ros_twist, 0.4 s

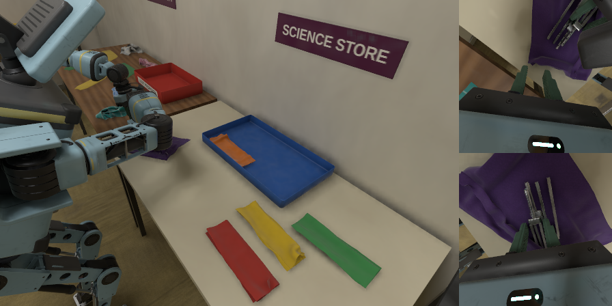R 463 116 25, 0 1 -100, 100 -1 0, 30. L 487 260 82, 7 -20 -98, -91 -41 1, 31. Base. Camera 105 -842 714, 53 58 -62, 75 -66 2

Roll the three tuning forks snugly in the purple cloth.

right_twist: {linear: {x: 0.000, y: 0.000, z: -0.001}, angular: {x: 0.00, y: 0.00, z: 0.00}}
right_gripper: {position: 0.026}
left_twist: {linear: {x: 0.000, y: 0.000, z: 0.000}, angular: {x: 0.00, y: 0.00, z: 0.00}}
left_gripper: {position: 0.031}
cmd_vel: {linear: {x: 0.000, y: 0.000}, angular: {z: 0.000}}
